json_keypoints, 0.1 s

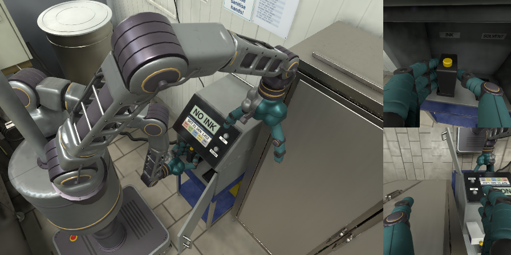R 629 -434 1298, 0 0 -100, 0 100 0, 202, tips 0 -119 232, 37 116 235, 0 116 235, -37 116 235. L 636 -58 749, 94 12 -33, 13 -99 -1, 44, tips 0 40 231, 37 -32 234, 0 -33 234, -37 -34 234. Camera 29 -739 2083, 43 48 -77, 77 -64 3
{"right": {"points": [628.8, -433.7, 1417.6, 628.8, -544.4, 1297.4, 628.7, -322.7, 1297.7], "thumb": [0.0, -119.0, 232.1], "index": [36.8, 116.3, 234.7], "middle": [0.0, 116.3, 234.7], "ring": [-36.8, 116.3, 234.7]}, "left": {"points": [523.5, -73.1, 788.0, 640.0, -90.1, 748.2, 631.8, -26.3, 749.1], "thumb": [0.0, 39.8, 231.4], "index": [36.8, -31.7, 234.4], "middle": [0.0, -32.8, 234.3], "ring": [-36.8, -33.8, 234.5]}}

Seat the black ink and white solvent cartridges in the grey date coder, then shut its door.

{"right": {"points": [628.8, -433.7, 1417.5, 628.7, -544.4, 1297.3, 628.7, -322.7, 1297.6]}, "left": {"points": [531.2, -69.1, 785.2, 646.1, -80.8, 744.4, 640.7, -31.7, 744.9], "thumb": [0.0, 18.8, 224.7], "index": [36.9, -20.7, 231.5], "middle": [0.0, -21.9, 231.3], "ring": [-36.9, -22.5, 231.5]}}
